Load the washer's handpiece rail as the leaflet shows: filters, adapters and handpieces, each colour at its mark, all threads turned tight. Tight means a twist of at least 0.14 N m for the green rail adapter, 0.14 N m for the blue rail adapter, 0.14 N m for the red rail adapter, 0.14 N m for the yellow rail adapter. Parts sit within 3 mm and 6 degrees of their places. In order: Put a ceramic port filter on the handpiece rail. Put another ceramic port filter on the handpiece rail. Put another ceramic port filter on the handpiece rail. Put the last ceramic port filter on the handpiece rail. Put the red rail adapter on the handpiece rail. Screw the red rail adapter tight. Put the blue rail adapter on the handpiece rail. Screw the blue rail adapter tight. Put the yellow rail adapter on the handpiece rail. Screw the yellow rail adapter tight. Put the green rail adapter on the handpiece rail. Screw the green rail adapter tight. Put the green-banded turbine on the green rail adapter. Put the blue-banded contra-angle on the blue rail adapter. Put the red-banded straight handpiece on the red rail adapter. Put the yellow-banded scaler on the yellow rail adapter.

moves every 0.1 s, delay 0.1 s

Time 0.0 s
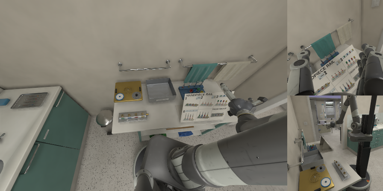C555 R645626338540527588580536453152t500408676i530590678m500590678r470590678e569524256

hold
B500500498
B500500491
B500500482
B500500473
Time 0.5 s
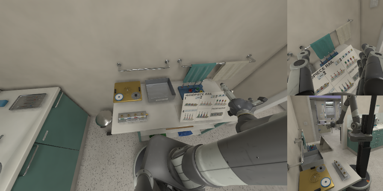C555 R645626338540527588580536453152t500408676i530590678m500590678r470590678e569524256

R501500499 B500500466
B500500458
B500500450
B500500443
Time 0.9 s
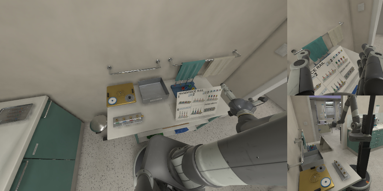C555 R645626338540527588580536453152t500408676i530590678m500590678r470590678e569524256

B500500437
B500500432
R501500499 B500500428
B500500425
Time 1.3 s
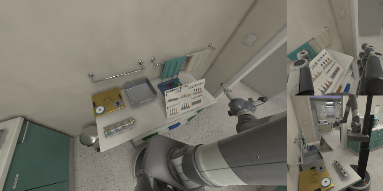C555 R645626337539527588580536453152t500408676i530590678m500590678r470590678e569524256

B500500422
B500500419
B500500419
B500500420
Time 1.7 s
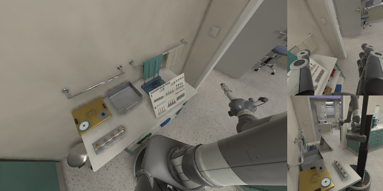C555 R645626337539527588580536453152t500408676i530590678m500590678r470590678e569524256

B500500420
B500500422
B500500425
B500500429
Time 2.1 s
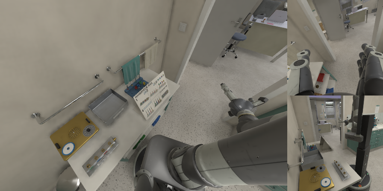C555 R645626337539527588580536453152t500408676i530590678m500590678r470590678e569524256

B500500434
B500500439
B500500445
R499500501 B500500453
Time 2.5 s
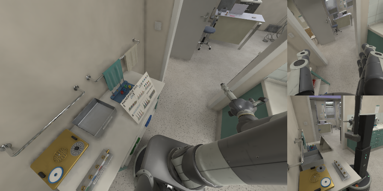C555 R645626337539527588580536453152t500408676i530590678m500590678r470590678e569524256

B500500461
B500500468
B500500476
B500500485
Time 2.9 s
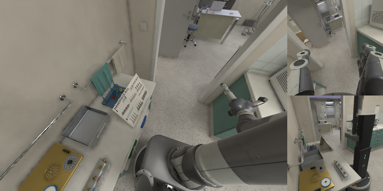C555 R645626338539527588580536453152t500408676i530590678m500590678r470590678e569524256

R499500501 B501500494
B506500499
B518500500
B532500501
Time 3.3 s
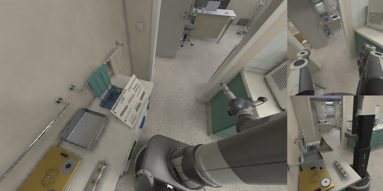C555 R645626338539526588580536453152t500408676i530590678m500590678r470590678e569524257

B544500501
B553500501
B559500500
B560500500
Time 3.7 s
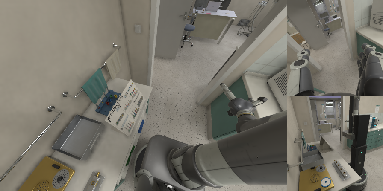C555 R645626338539527588580536453152t500408676i530590678m500590678r470590678e568524253

B559500500
B554500500
B545500500
B534500500
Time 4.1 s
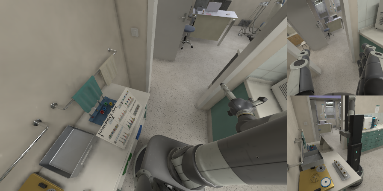C556 R645626338539527588580536453152t500408676i530590678m500590678r470590678e569524255

B520500500
B507500501
R499498497 B501500505
B499500511
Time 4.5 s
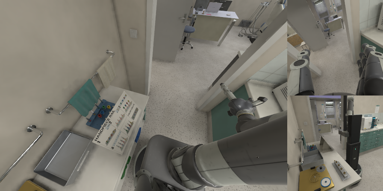C555 R645626338539527588580536453152t500408676i530590678m500590678r470590678e569524256

B499500518
B500500525
R499500500 B500500532
R499500501 B500500538
